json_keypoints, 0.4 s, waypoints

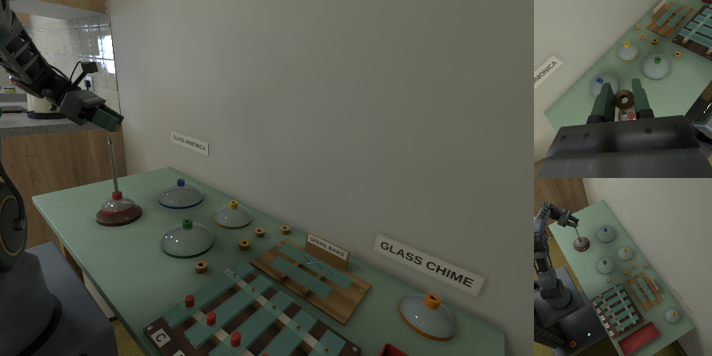R 373 310 286, 65 -57 -51, -67 -75 -1, 28. Camera 84 -444 439, 73 58 -36, 64 -76 8
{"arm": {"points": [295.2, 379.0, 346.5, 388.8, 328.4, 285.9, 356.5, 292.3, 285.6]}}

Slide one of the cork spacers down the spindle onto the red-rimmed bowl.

{"arm": {"points": [291.6, 400.6, 345.3, 372.9, 335.7, 284.7, 358.8, 321.4, 284.5]}}
